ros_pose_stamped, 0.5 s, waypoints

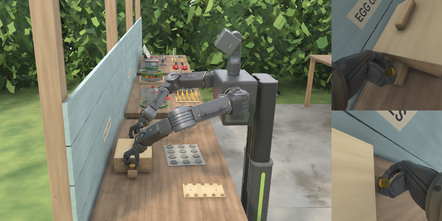R 564 -215 62, 0 0 -100, 83 -56 0, 26, tips 11 20 104, 20 58 105, 5 59 104, -8 34 53, -18 33 48. L 561 120 61, -1 1 -100, -85 53 1, 25, tips 14 -19 104, 21 -57 105, 4 -57 105, -8 -33 53, -18 -33 48. Base. Camera 437 1704 882, -3 -95 -32, -100 3 0
right_pose: {position: {x: 0.5640, y: -0.2147, z: 0.0618}, orientation: {x: -0.884, y: -0.467, z: 0.000, w: 0.001}}
right_gripper: {position: 0.0264}
right_thumb: {thumb_x: 0.0112, thumb_y: 0.0196, thumb_z: 0.1038}
right_index: {index_x: 0.0203, index_y: 0.0583, index_z: 0.1048}
right_middle: {middle_x: 0.0046, middle_y: 0.0590, middle_z: 0.1044}
right_ring: {ring_x: -0.0078, ring_y: 0.0336, ring_z: 0.0532}
right_little: {little_x: -0.0178, little_y: 0.0332, little_z: 0.0481}
left_pose: {position: {x: 0.5608, y: 0.1196, z: 0.0610}, orientation: {x: 0.483, y: -0.876, z: -0.005, w: 0.003}}
left_gripper: {position: 0.0252}
left_thumb: {thumb_x: 0.0137, thumb_y: -0.0193, thumb_z: 0.1043}
left_index: {index_x: 0.0207, index_y: -0.0569, index_z: 0.1050}
left_middle: {middle_x: 0.0036, middle_y: -0.0574, middle_z: 0.1046}
left_ring: {ring_x: -0.0084, ring_y: -0.0333, ring_z: 0.0531}
left_little: {little_x: -0.0179, little_y: -0.0331, little_z: 0.0476}
base: {forward: 0.0000, left: 0.0000, turn_left: 0.000}

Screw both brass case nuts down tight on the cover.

right_pose: {position: {x: 0.5630, y: -0.2153, z: 0.0618}, orientation: {x: -0.544, y: -0.839, z: 0.001, w: 0.001}}
right_gripper: {position: 0.0257}
right_thumb: {thumb_x: 0.0130, thumb_y: 0.0192, thumb_z: 0.1040}
right_index: {index_x: 0.0195, index_y: 0.0567, index_z: 0.1048}
right_middle: {middle_x: 0.0057, middle_y: 0.0572, middle_z: 0.1048}
right_ring: {ring_x: -0.0088, ring_y: 0.0336, ring_z: 0.0553}
right_little: {little_x: -0.0179, little_y: 0.0332, little_z: 0.0501}
left_pose: {position: {x: 0.5614, y: 0.1193, z: 0.0625}, orientation: {x: 0.849, y: -0.529, z: -0.002, w: 0.002}}
left_gripper: {position: 0.0227}
left_thumb: {thumb_x: 0.0125, thumb_y: -0.0227, thumb_z: 0.1043}
left_index: {index_x: 0.0197, index_y: -0.0557, index_z: 0.1051}
left_middle: {middle_x: 0.0057, middle_y: -0.0570, middle_z: 0.1050}
left_ring: {ring_x: -0.0084, ring_y: -0.0333, ring_z: 0.0551}
left_little: {little_x: -0.0179, little_y: -0.0331, little_z: 0.0496}
